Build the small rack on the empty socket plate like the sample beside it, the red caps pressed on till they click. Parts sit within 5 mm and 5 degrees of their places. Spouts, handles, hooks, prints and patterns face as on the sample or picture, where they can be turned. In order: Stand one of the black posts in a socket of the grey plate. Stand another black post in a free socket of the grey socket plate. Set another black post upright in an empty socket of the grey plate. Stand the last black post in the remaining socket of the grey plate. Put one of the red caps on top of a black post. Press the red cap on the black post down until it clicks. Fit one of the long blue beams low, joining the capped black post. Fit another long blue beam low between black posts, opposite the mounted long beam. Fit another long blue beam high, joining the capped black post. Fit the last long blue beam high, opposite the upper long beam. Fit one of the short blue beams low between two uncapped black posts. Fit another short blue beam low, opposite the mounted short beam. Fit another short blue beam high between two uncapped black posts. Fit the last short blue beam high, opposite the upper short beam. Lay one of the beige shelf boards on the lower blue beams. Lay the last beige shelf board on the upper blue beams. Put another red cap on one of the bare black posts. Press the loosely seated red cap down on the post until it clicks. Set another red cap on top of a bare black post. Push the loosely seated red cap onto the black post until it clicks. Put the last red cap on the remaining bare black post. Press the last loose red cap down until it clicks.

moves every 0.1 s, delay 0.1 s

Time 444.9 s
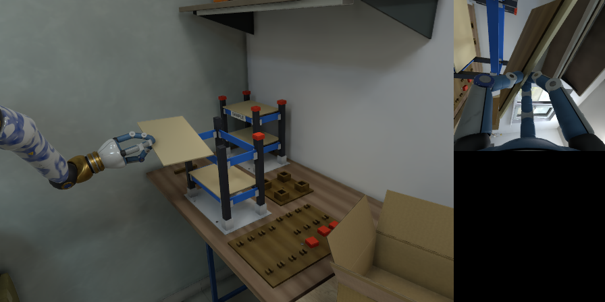C523 R442579471585483550502406465005t500480642i505496646m495496646e390534383

R535504522502500498500e517522512
R536504524502500497500
R536505523502499497500
R533504521501499497500
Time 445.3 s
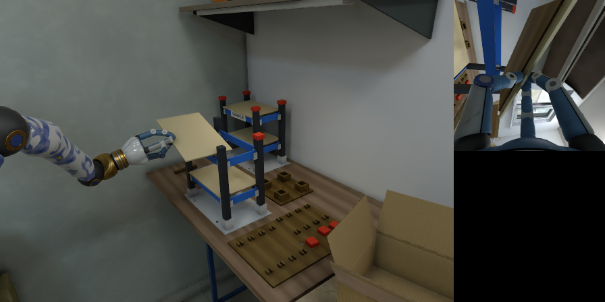C523 R457581480584479550499407463005t500480642i505496646m495496646e397544388

R525502516
R515502510501500499500
R507501504501500499500
hold
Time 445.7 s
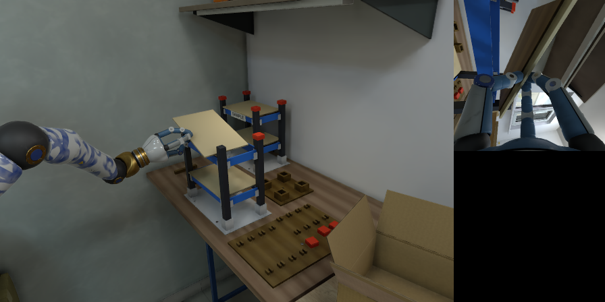C523 R467582486584477549497408462005t500480642i505496646m495496646e399550391

hold
hold
hold
R504498502
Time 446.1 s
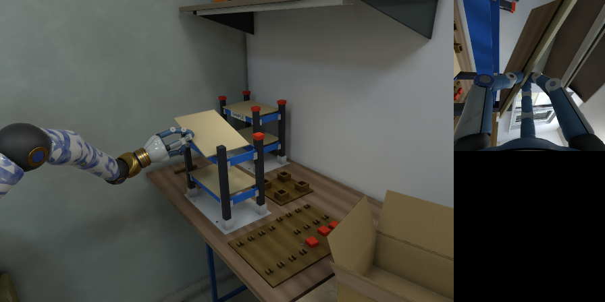C523 R467582486584477550497408462005t500480642i505496646m495496646e399550391

R508498505500499500500
R511500507
R512501506498500499500
R508506504494501496500
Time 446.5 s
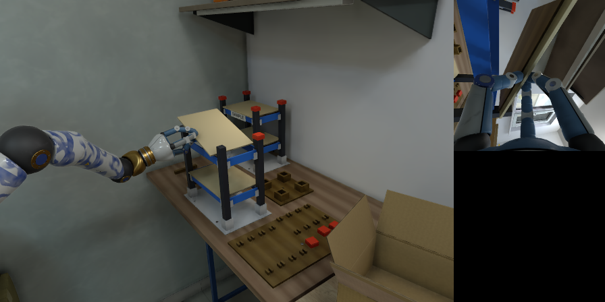C523 R471582489583477550497407463005t500480642i505496646m495496646e400553392

R504510502490501494500
R502511502487500496500
R501507502485499498500
R501503502485498500500
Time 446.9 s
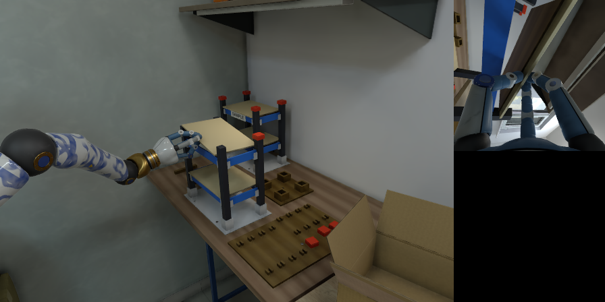C523 R473586490582484555492402483005t500480642i505496646m495496646e400553392

R502501503486498501500
R503499503491499501500
R504499503496499501500
R503499502
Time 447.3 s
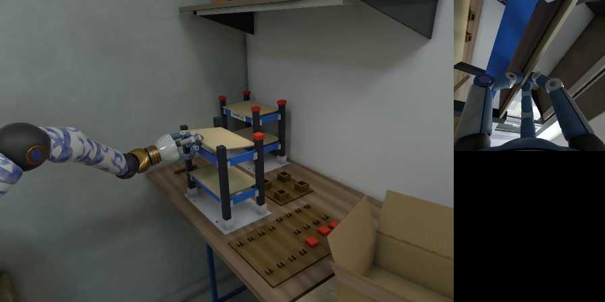C523 R474587492581492558494400495005t500480642i505496646m495496646e399550391

hold
hold
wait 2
R498498500497500502500i466485468m534485467
R496497501495500505500t500514495i475490479m525490479
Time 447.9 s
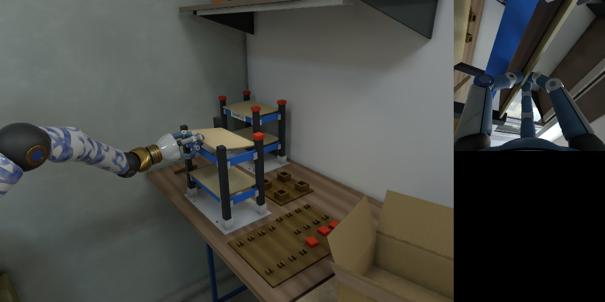C523 R474587492581494558496400496005t500480642i505496646m495496646e399549390

R494498502493500509500t500506500i497502494m504502494
R495501504491501512500t500500504i513511501m487511501
R495501506489500514500t500498503i514512501m486512501
R494502506489500514500t500497503i511510502m489510502
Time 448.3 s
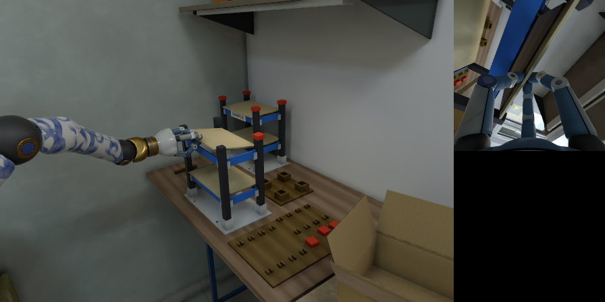C523 R472588493581514557512401509016t500480646i513505645m487504646e396545389

R495502505490500514500
R495503506490500514500
R495503506492500512500
R496504504494500509500
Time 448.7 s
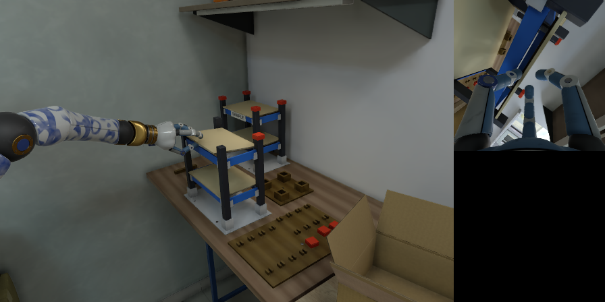C523 R470589496576537554530407521027t500477648i518511646m482510647e395544389

R499504501496500505500t500502499
R502503499
R502503498t500502499
R502504498t500502499
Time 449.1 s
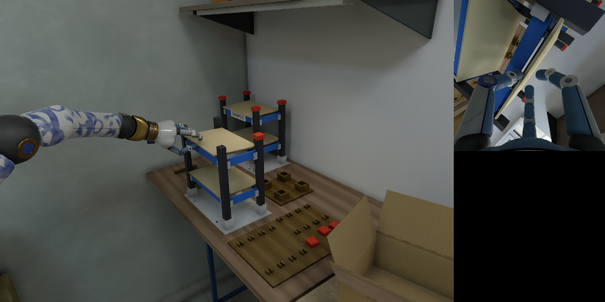C523 R470591496574542553534409524027t500478647i518511646m482511647e396545389

R501505498t500502499
R500506497t500502499
R499506498
R499505498t500501500
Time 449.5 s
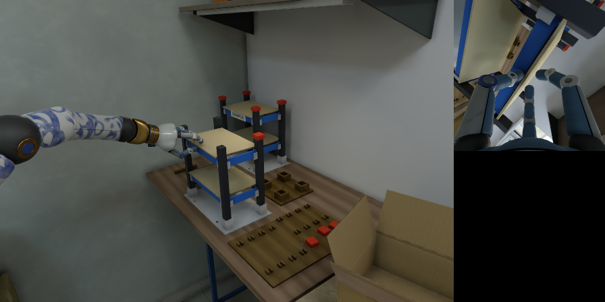C523 R470593495574542553534409524026t500480646i518511646m482511647e396545389

R495503497t500499500
R492500495
R490497495
R490498496
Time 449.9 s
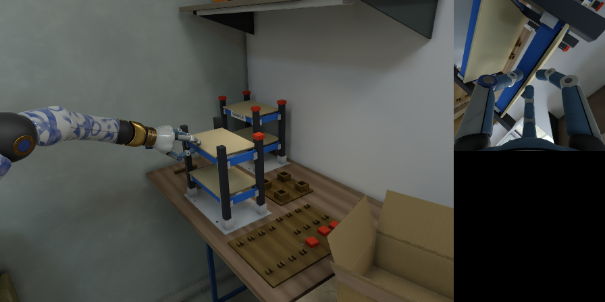C523 R467594494574542553534409524026t500479646i518511646m482511647e395543388

R493499497
hold
R500500500
hold
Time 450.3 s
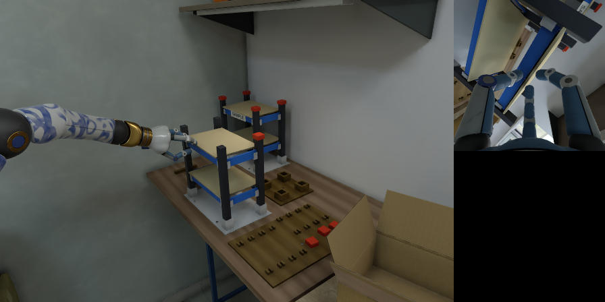C523 R465594493574542552534409524026t500479646i518511646m482511647e394542388

hold
hold
R503498496
R507496491
R513494484
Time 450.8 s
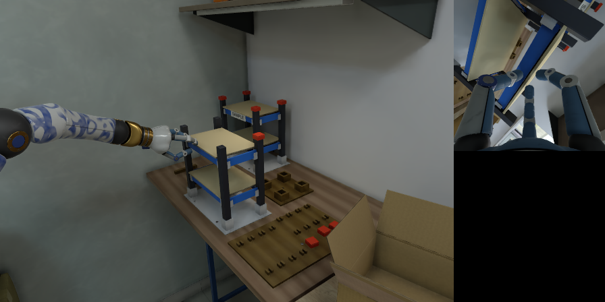C523 R466593492574542553534409524026t500479646i518511646m482511647e395541387

R516493481
R514494486500500501500
R511496493
R508499500
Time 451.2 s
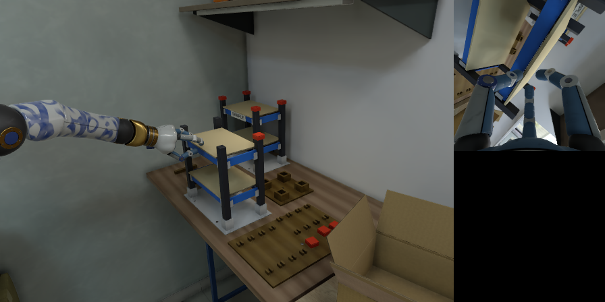C523 R472591486574542553535409524026t500479646i518511646m482511647e396538383

R507500503
R507500504
R506499504
hold
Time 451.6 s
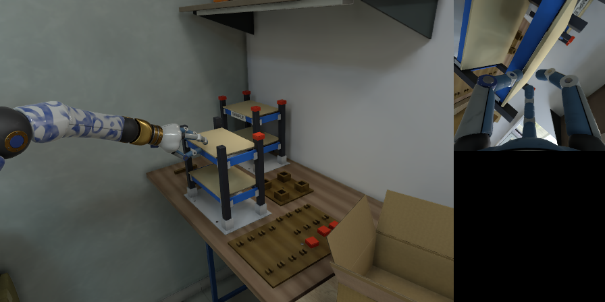C523 R475591487574542552535409524026t500479646i518511646m482511647e398540384

R500500500
R496501497
R493503495
R490504494
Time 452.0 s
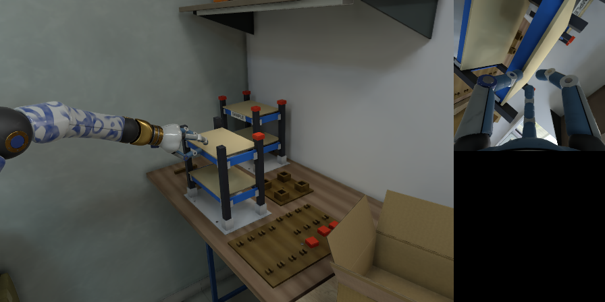C523 R474591486574542553535409524026t500479646i518511646m482511647e397539383

R491504494
R494502496
R498501498
hold
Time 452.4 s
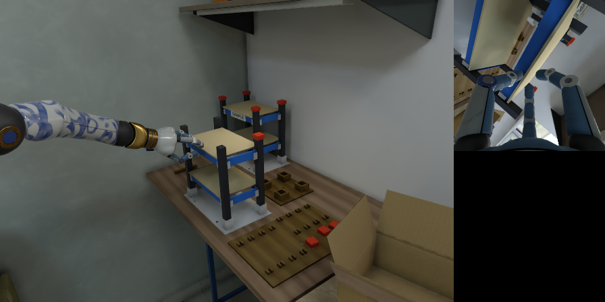C523 R471593485574542552535409524026t500479646i518511646m482511647e396537382

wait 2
R496498497t500494500i505503500m494503500
R491497493499500501500t500492500i507504500m493504500
R485495486
R483495478499500502500
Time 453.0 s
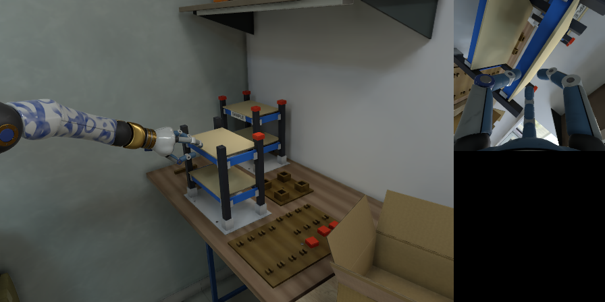C523 R467592482573543552536410525040t500472646i524514646m476514647e394534380

R486497471499500502500m498501500
R492499469
R497500476
R499500484
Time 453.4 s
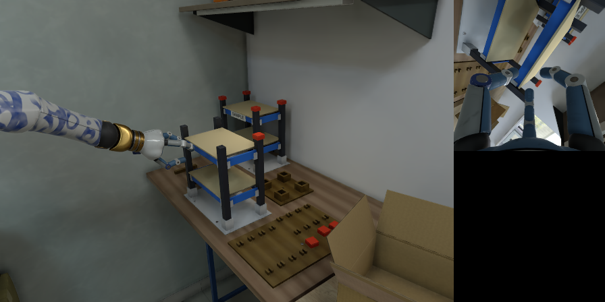C523 R463591471573545552537411525042t500471646i525515646m474515647e390526372

R500500492
hold
hold
hold
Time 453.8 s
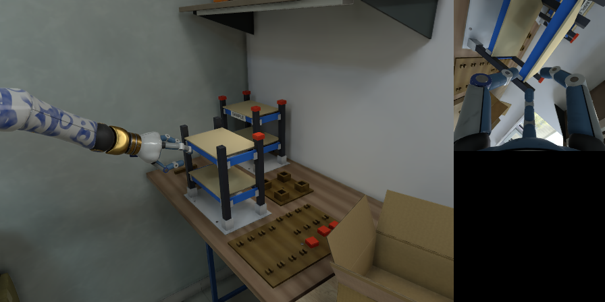C523 R463591468573545552537411526043t500471646i525515646m474515647e389525370

R501500500
R506501500501498501500
R514502499502496502500
R524504495503495504500
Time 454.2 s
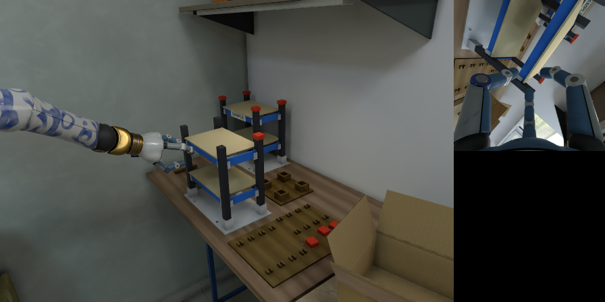C523 R466592468571545554538411525043t500471646i525515646m474515647e391525370

R532508490503493506500e514505494
R538514481501491509500e516505493
R539522468498491512500e519506490
R540532451493493516500e523508486
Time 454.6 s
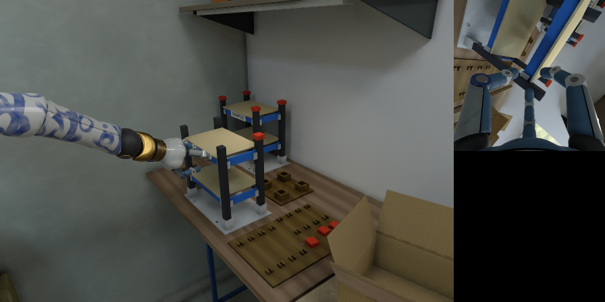C523 R480598461558552562545416529043t500471646i525515646m474515647e398528366

R538541431487495520500e523509484
R532545412483498523500e523509483
R525546394479504525500e521508482
R516542383476509526500e519509482
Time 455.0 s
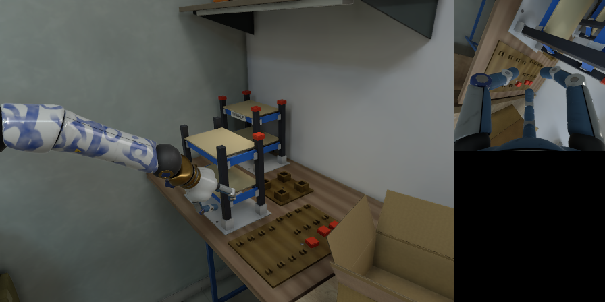C523 R492617424535580548568443545043t500471646i525515646m474515647e407531359

R507533380474512526500e517509483
R499524385474514524500e515508485
R493514398477515520500e512506488
R491506419481513515500e508505491
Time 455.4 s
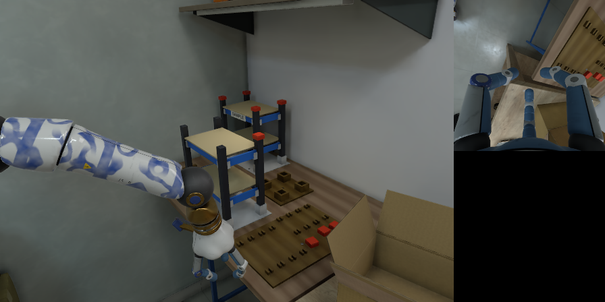C523 R491629371507599510591489540043t500471646i525515646m474515647e413534351

R492502446486509510500e506505494
R495500474492504505500
R498500493497501502500
hold
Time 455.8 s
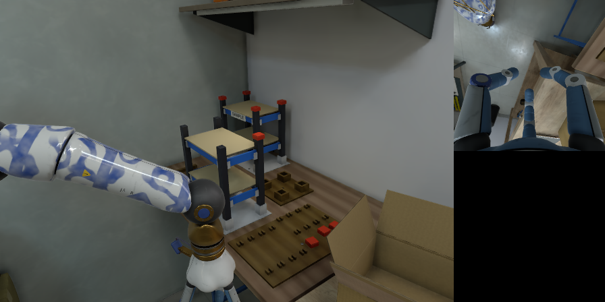C523 R488629360501600501594499535043t500471646i525515646m474515647e415535349

hold
hold
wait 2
B502501500
B506502500
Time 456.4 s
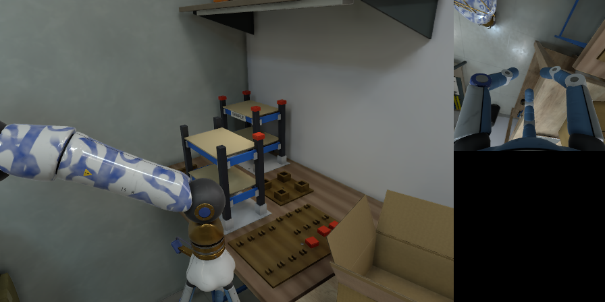C523 R488629361500600501594499535043t500471646i525515646m474515647e415535349

B512504500
B517506500
B521508500
B525509500
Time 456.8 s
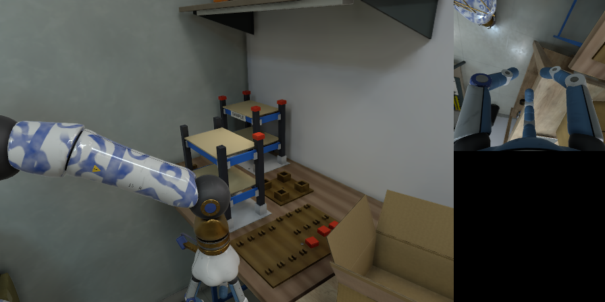C523 R492629365500600501594499535043t500471646i525515646m474515647e419535355

B529510500
B533511500
B536513500
B538514500
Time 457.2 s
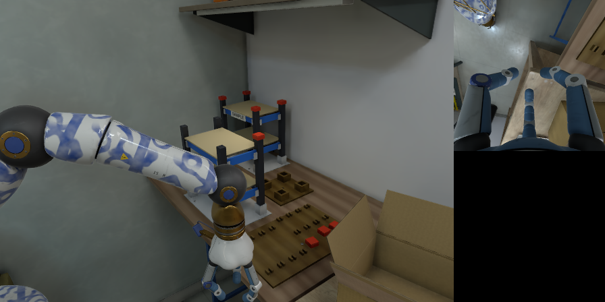C523 R501629376500600501594499535043t500471646i525515646m474515647e428535366

B541515500
B543515500
R501500500 B544516500
B545516500
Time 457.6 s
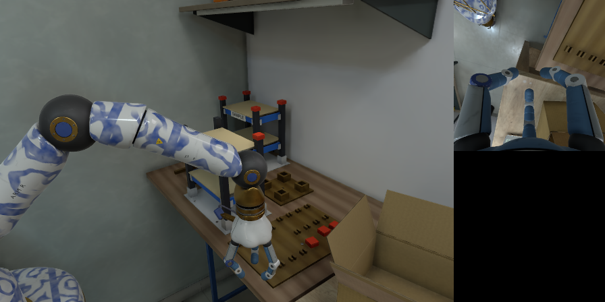C523 R514629393500600501594499535043t500471646i525515646m474515647e440535381

B545516500
B545516500
B543516500
B542515501
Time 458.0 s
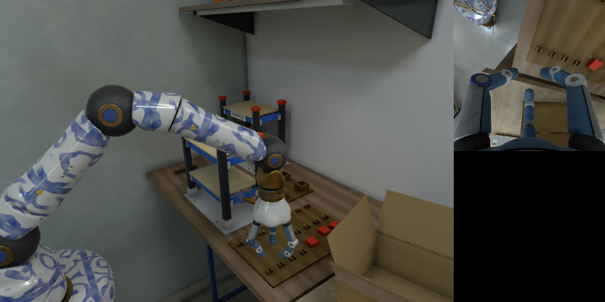C523 R526629409500600501594499535043t500471646i525515646m474515647e452535397

B540514501
B537513500
B534512500
B531511500
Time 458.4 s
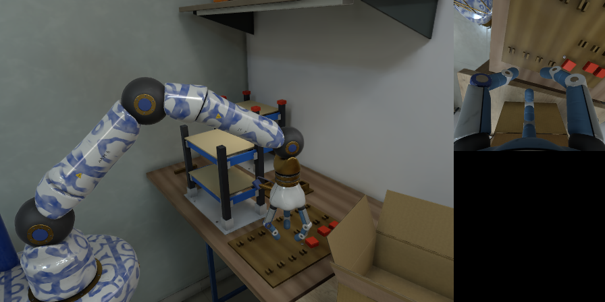C523 R537629422500600501593499536043t500471646i525515646m474515647e463535411

B527510500
B523508500
B518507500
B514505500
